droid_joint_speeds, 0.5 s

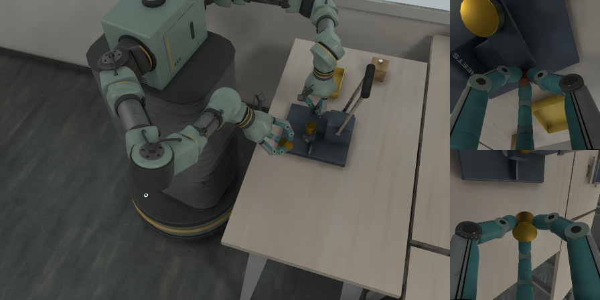R joints 102 43 -109 136 -156 72 -78, 491 -96 145, 60 34 -73, 80 -34 50, 24, tips 0 -20 146, 17 10 146, -18 10 146. L joints 81 27 -77 96 -140 124 -143, 513 114 93, 0 0 -100, -98 -22 0, 9, tips 0 12 146, 11 -6 146, -11 -6 146. Torso joints 260. Base. Camera 747 -793 1163, -32 48 -82, 87 49 -5

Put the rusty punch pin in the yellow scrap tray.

[0.00, 0.00, 0.00, 0.00, 0.00, 0.00, 0.00, 0.93, 0.000, 0.000, 0.000, 0.000, 0.000, 0.000, 0.000, 0.000, 0.000, 0.23, 0.01, 0.01, 0.02, 0.12, 0.12, -0.01, 1.00, 0.000, 0.000, 0.000, 0.000, 0.000, 0.000, 0.000, 0.000, 0.000, 0.000, 0.000, 0.000, 0.000]
